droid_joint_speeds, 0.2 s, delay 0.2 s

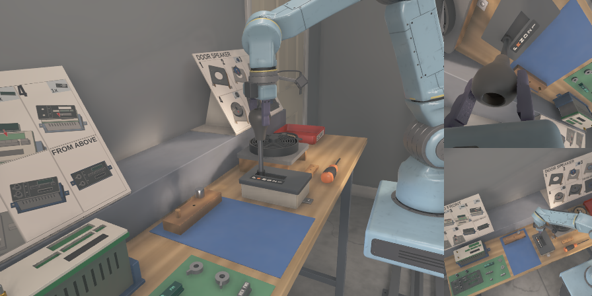R joints -29 14 8 101 -24 77 -35, 420 258 204, 0 0 -100, -78 62 0, 54. Torso joints 501. Base. Camera 119 919 379, 52 -80 -31, -85 -52 -7

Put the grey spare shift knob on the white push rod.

[-0.21, 0.09, -0.31, -0.13, 0.08, 0.01, 1.85, 0.36, 0.000, 0.000, 0.000, 0.00]
